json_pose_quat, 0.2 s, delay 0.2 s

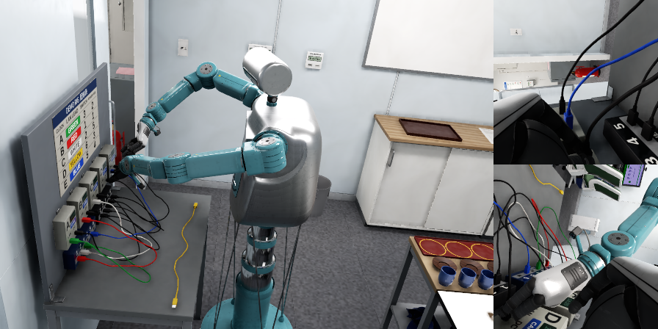R 593 -119 292, 75 32 -58, -39 92 0, 13, tips 15 27 125, 15 66 125, 7 44 74. L 639 -80 182, 72 -5 -69, 5 100 -1, 0, tips 18 -37 124, 16 -58 126, 7 -45 62. Base. Camera 166 1502 1138, -4 -89 -46, -99 -1 10
{"right": {"position": [0.593, -0.119, 0.292], "rotation": [0.451, -0.178, 0.870, 0.091], "gripper": 0.013, "thumb": [0.015, 0.027, 0.125], "index": [0.015, 0.066, 0.125], "middle": [0.007, 0.044, 0.074]}, "left": {"position": [0.639, -0.080, 0.182], "rotation": [0.391, 0.021, 0.920, -0.016], "gripper": 0.000, "thumb": [0.018, -0.037, 0.124], "index": [0.016, -0.058, 0.126], "middle": [0.007, -0.045, 0.062]}, "base": [0.000, 0.000, 0.000]}

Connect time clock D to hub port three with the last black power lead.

{"right": {"thumb": [0.016, 0.026, 0.125], "index": [0.015, 0.067, 0.125], "middle": [0.007, 0.043, 0.074]}, "left": {"position": [0.645, -0.078, 0.182], "rotation": [0.390, 0.066, 0.918, -0.010], "thumb": [0.020, -0.057, 0.116], "index": [0.020, -0.036, 0.117], "middle": [0.007, -0.045, 0.063]}}
